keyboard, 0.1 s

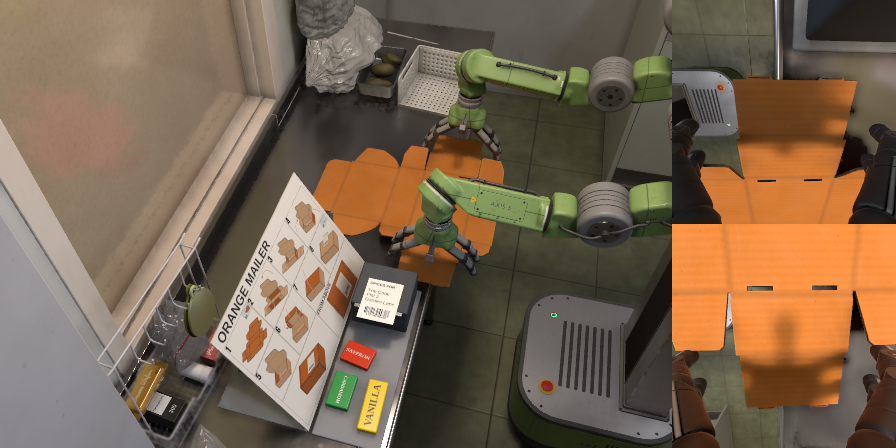R 271 1179 1273, -6 99 -10, -96 -3 28, 126, tips 17 -94 133, 18 95 133, -18 95 133, -18 -95 133. L 163 1180 920, 1 99 12, -95 -3 30, 126, tips 18 94 133, 18 -95 133, -18 -94 133, -18 95 133. Base. Camera 1998, -4 75 66, 100 5 0

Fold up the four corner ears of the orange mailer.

R> a1 r5 s2 i1 l1 thumb 1 0 0 L> d1 r5 w2 k1
